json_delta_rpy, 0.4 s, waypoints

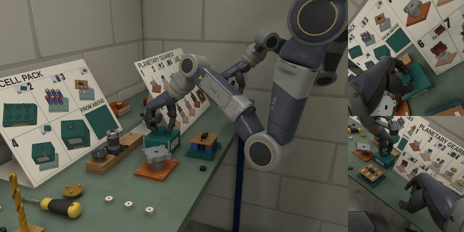R 390 -73 132, -10 22 -97, 92 40 0, 21, tips 15 22 124, 15 72 125, 7 43 74, -10 40 66, -21 39 60. L 503 175 77, 0 0 -100, -97 -22 0, 35, tips 15 -22 124, 24 -72 125, 6 -72 125, -10 -40 66, -22 -39 60. Base. Camera -47 860 439, 56 -76 -34, -81 -59 -1

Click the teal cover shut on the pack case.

{"right": {"position": {"x": 0.0, "y": -0.2, "z": -0.1}, "rotation": {"roll": -0.2, "pitch": -0.4, "yaw": 0.4}, "thumb": {"thumb_x": 0.2, "thumb_y": 0.9, "thumb_z": 0.1}, "index": {"index_x": 0.0, "index_y": -0.7, "index_z": -0.1}, "middle": {"middle_x": 0.0, "middle_y": 0.0, "middle_z": 0.2}, "ring": {"ring_x": 0.0, "ring_y": 0.1, "ring_z": -0.5}, "little": {"little_x": 0.7, "little_y": 0.5, "little_z": 0.1}}, "left": {"position": {"x": -0.3, "y": -0.2, "z": -2.9}, "rotation": {"roll": 0.0, "pitch": -0.1, "yaw": 0.0}, "grip": 0.29, "thumb": {"thumb_x": 0.0, "thumb_y": -4.5, "thumb_z": 0.0}, "index": {"index_x": 0.0, "index_y": 4.0, "index_z": 0.0}, "middle": {"middle_x": 0.0, "middle_y": 4.5, "middle_z": 0.0}, "ring": {"ring_x": 0.0, "ring_y": 0.0, "ring_z": 0.1}, "little": {"little_x": 0.4, "little_y": 0.2, "little_z": -0.2}}, "base": {"forward": 0.0, "left": 0.1, "turn_left": 0.0}}
